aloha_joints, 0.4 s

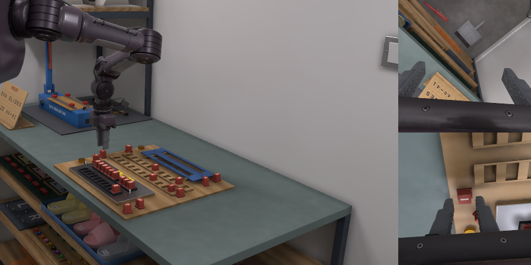R joints 66 55 -95 97 -66 -17 -7, 427 -266 60, 0 0 -100, -69 -72 0, 31. L joints -28 130 30 112 -72 30 137, 442 320 364, 0 0 -100, 0 100 0, 110. Torso joints 885. Base. Camera -1255 -801 683, 95 10 -31, 13 -99 5
[-0.486, 2.267, 0.532, 1.948, -1.259, 0.527, 2.383, 1.00, 1.146, 0.956, -1.653, 1.696, -1.160, -0.299, -0.118, 0.28, 0.885, 0.000, 0.000, 0.000]

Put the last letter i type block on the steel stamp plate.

[-0.487, 2.267, 0.532, 1.948, -1.259, 0.527, 2.383, 1.00, 1.117, 0.936, -1.663, 1.654, -1.120, -0.307, -0.143, 0.28, 0.885, 0.000, 0.000, 0.000]
